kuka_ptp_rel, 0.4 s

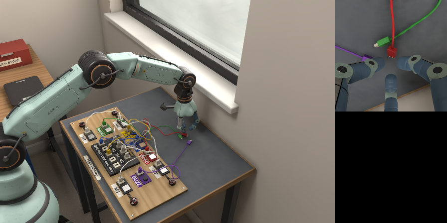R joints 25 47 61 2 59 -30, 572 -290 53, 4 -6 -100, 100 7 4, 20, tips 0 -18 146, 16 9 146, -16 9 146. Torso joints 227. Base. Camera -310 -828 934, 64 46 -61, 59 -81 0

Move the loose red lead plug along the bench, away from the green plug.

PTP_REL {A1 0.06, A2 0.37, A3 -0.29, A4 0.03, A5 -0.07, A6 -0.07}
GRIP(21.7)
SET_thumb({thumb_x 0.0, thumb_y -1.0, thumb_z 0.0})
